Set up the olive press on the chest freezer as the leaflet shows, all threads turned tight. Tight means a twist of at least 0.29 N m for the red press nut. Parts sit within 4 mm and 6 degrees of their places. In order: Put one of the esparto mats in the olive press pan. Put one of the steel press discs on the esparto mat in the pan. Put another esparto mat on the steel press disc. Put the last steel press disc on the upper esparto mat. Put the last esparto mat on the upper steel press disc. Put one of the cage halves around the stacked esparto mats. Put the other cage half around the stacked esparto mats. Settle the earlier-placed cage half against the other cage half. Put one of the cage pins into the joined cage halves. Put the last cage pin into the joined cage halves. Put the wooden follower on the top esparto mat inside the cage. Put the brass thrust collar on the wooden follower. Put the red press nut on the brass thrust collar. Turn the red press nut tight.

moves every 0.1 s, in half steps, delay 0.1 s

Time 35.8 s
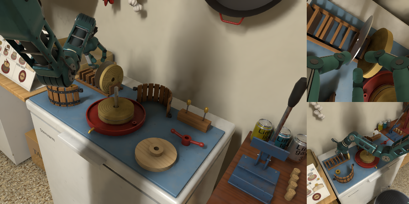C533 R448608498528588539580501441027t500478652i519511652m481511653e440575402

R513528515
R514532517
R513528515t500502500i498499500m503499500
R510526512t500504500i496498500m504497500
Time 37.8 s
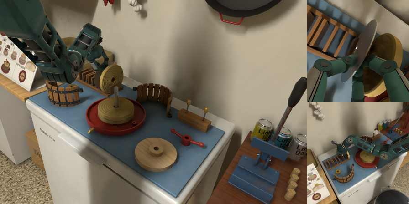C533 R451618503529588539581500441000t500491652i505503651m495503652e441573405

R496426495502500499500m536479463
R491418486
R479408473
R468400460
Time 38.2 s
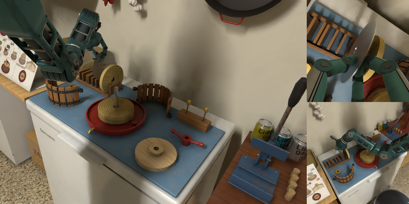C533 R450602501529587540581500441000t500491652i505503651m495503651e441573405

R463396449499500498500
R464400444498498494500
R481422439497494478500
R498450434498488459500
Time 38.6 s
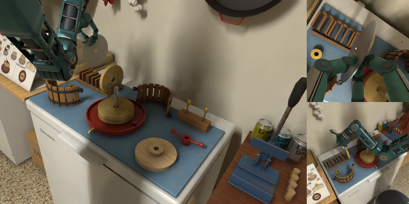C533 R443580490531586540582497443000t500491652i505503651m495503651e438573406

R512480433496484447500
R523500438494482441500
R529514440492482440500
R531522440490482440500
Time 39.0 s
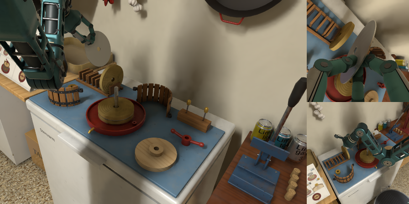C533 R447577477557570544580463453000t500491652i505503651m495503651e433577399

R533528439488482441500
R533530437488482441500
R533534437488482441500
R532538435486482443500
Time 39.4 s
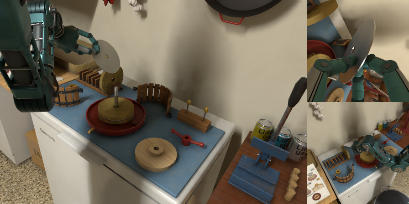C533 R455582463576544548562428468000t500491651i505503651m495503651e431585382

R531544433484482444500
R531548432483480445500t500530478
R528554428481478445500
R523558428481478447500
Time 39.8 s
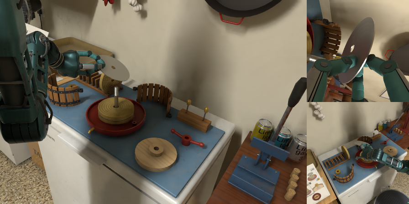C533 R462592449581517556530406486000t500491651i505503651m495503651e435589358

R516556436484480455500
R512546450485484467500
R506526473492490482500
R501508491
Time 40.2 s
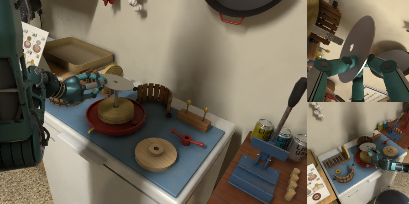C533 R465602437575501567501400500000t500491651i505503651m495503652e441586337

R500502500499500498500
hold
hold
R501506502502502499500
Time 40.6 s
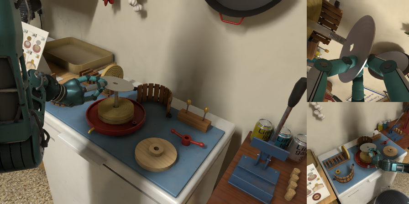C533 R465603437574500567500400500000t500491651i505503651m495503652e442586335

R501516504
R501526504500502500500
R503532501497502503500
R503538501492500509500
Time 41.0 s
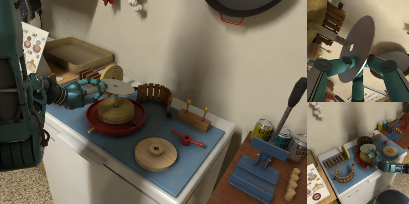C533 R466607438575500566500400500000t500491651i505503651m495503652e442586336

R502546499489500512500
R503544501488500514500
R503542501488500514500m536479464
R503528501492500509500t500522486i475485477m527484476
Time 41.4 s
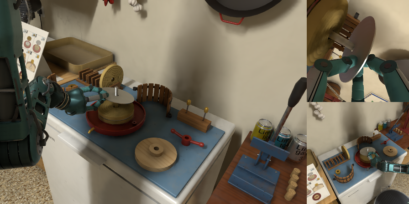C533 R466617438574513565510401509000t500491651i505503651m495503652e440587337

R500510500495500504500t500505496i494496493m507496493
R499500498499500503500t500492500i509505500m491505500
R499496498t500491501i510506501m489506501
Rt500492501
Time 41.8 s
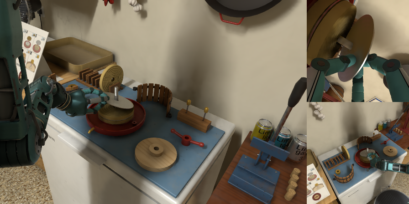C533 R467620438574518565513402512006t500486651i509505650m492505650e439587338

Rt500496501i505503502
hold
hold
Rt500502499
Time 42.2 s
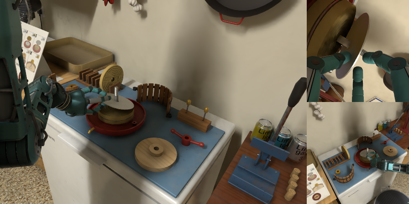C533 R466619438574517565513402511023t500478653i516509652m484509652e439587338

R497500499498500501500t500503499
R491506490490500509500t500504499
R480514483483500518500t500504499
R476518478480500523500t500504499
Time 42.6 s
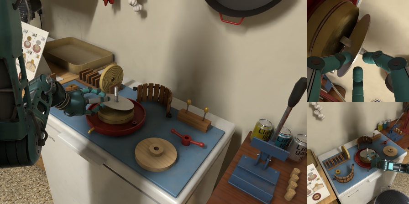C533 R465620437573524564518403516022t500479653i516509652m484509653e439587338

R474512479480498523500t500504499
R474490479485498517500
R474464479491500511500t500499499i503502500m498501500
R474440485499504511500t500491500i508504500m493504500
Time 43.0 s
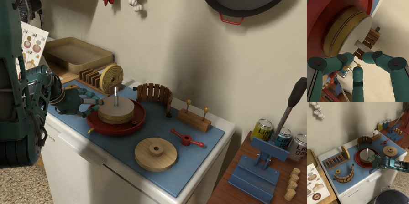C533 R459621432567542561531409528019t500483652i516509652m484509653e439587338

R477432499506508513500t500486500i511506500m489506500
R484454530515516522500
R494484561523526533500
R501498575525530540500
